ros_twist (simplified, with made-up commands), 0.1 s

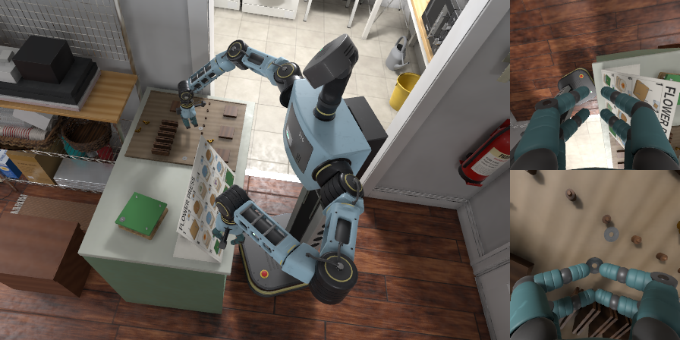R 417 -523 857, 1 0 -100, -18 98 0, 10, tips 19 -13 109, 19 13 109, -19 6 108, -19 -6 108. L 386 213 1152, -1 0 -100, 87 -50 -1, 15, tips 18 15 131, 19 -16 131, -19 -15 131, -19 16 131. Base. Camera 510 612 2142, -22 -52 -83, -96 26 9

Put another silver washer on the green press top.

right_twist: {linear: {x: 0.085, y: 0.145, z: 0.177}, angular: {x: 0.00, y: 0.05, z: 1.31}}
right_gripper: {position: 0.000}
right_thumb: {thumb_x: 0.000, thumb_y: 0.000, thumb_z: 0.000}
right_index: {index_x: 0.000, index_y: 0.000, index_z: 0.000}
right_middle: {middle_x: 0.000, middle_y: 0.000, middle_z: 0.000}
right_ring: {ring_x: 0.000, ring_y: 0.000, ring_z: 0.000}
left_twist: {linear: {x: 0.000, y: 0.000, z: 0.000}, angular: {x: 0.00, y: 0.00, z: 0.00}}
left_gripper: {position: 0.015}
left_thumb: {thumb_x: 0.000, thumb_y: 0.000, thumb_z: 0.000}
left_index: {index_x: 0.000, index_y: 0.000, index_z: 0.000}
left_middle: {middle_x: 0.000, middle_y: 0.000, middle_z: 0.000}
left_ring: {ring_x: 0.000, ring_y: 0.000, ring_z: 0.000}
cmd_vel: {linear: {x: 0.000, y: 0.000}, angular: {z: 0.00}}
